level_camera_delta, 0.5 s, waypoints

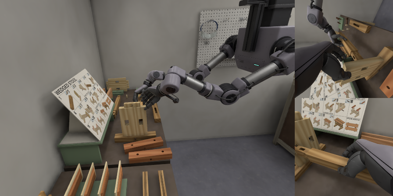R -76 475 989, 2 86 -51, -100 -1 -6, 26, tips 15 24 124, 22 65 126, 5 66 126, -12 66 122, -32 66 109. L -28 389 779, -70 71 -3, 1 -3 -100, 45, tips 15 -16 125, 23 -77 125, 5 -77 125, -14 -78 122, -35 -78 109. Base. Camera 1416, -2 40 91, 100 5 0

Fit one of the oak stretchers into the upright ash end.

R500499500500500500485t504532489i499480493m500494498r500495499l500499500 L464534499501500501501t500500500i500500500m500500500r500500500l500500500 B500500500
